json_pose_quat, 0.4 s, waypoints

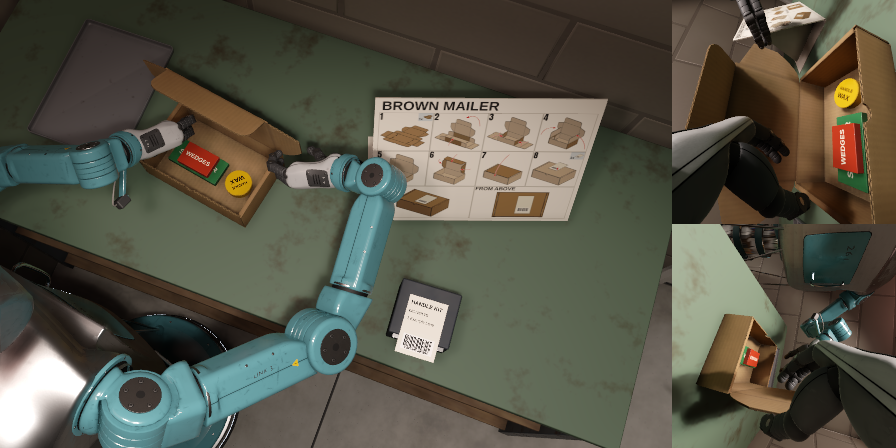R 569 -183 1001, 50 59 -64, -73 68 6, 46, tips 15 16 124, 21 77 125, 4 77 125. L 503 73 954, 41 36 -84, -77 63 -10, 55, tips 15 -13 124, 21 -82 126, 4 -83 125. Base. Camera 178 -479 2173, 25 13 -96, 48 -87 0
{"right": {"position": [0.569, -0.183, 1.001], "rotation": [0.380, -0.349, 0.834, 0.196], "gripper": 0.046, "thumb": [0.015, 0.016, 0.124], "index": [0.021, 0.077, 0.125], "middle": [0.004, 0.077, 0.125]}, "left": {"position": [0.503, 0.073, 0.954], "rotation": [0.273, -0.424, 0.860, 0.074], "gripper": 0.055, "thumb": [0.015, -0.013, 0.124], "index": [0.021, -0.082, 0.126], "middle": [0.004, -0.083, 0.125]}, "base": [0.000, 0.000, 0.000]}

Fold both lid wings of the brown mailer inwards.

{"right": {"index": [0.021, 0.078, 0.125]}, "left": {"position": [0.498, 0.107, 0.964], "rotation": [0.340, -0.172, 0.924, -0.003], "gripper": 0.053, "thumb": [0.016, -0.014, 0.124], "middle": [0.004, -0.081, 0.125]}}
